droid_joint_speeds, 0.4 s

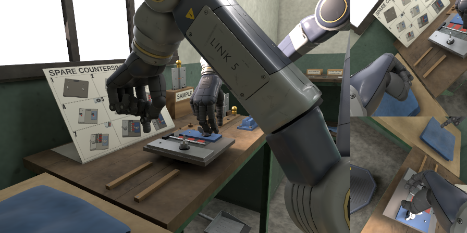R joints 32 57 -77 102 70 -84 -12, 381 -22 98, -15 -17 -97, 21 96 -20, 30, tips 15 25 125, 24 69 125, 6 71 126, -10 41 65, -22 39 60. L joints 58 38 -43 114 51 -102 -13, 444 259 172, 0 -1 -100, -88 47 0, 0, tips 21 -44 80, 17 -47 124, 6 -43 74, -10 -40 67, -22 -39 60. Torso joints 592. Base. Camera 235 624 296, 37 -89 -25, -93 -38 -4

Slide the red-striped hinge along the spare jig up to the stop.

[0.96, 0.01, 0.02, 0.55, 0.22, -0.23, -0.32, 0.68, 0.000, 0.000, 0.000, 0.000, 0.000, 0.000, 0.000, 0.000, 0.000, 0.000, 0.000, 0.000, 0.000, 0.000, 0.000, 0.00, 0.00, 0.00, 0.00, 0.00, 0.00, -0.01, 1.00, 0.000, 0.000, 0.000, 0.000, 0.000, 0.000, 0.000, 0.000, 0.000, 0.000, 0.000, 0.000, 0.000, 0.000, 0.000, 0.000, 0.000, 0.000, 0.000]
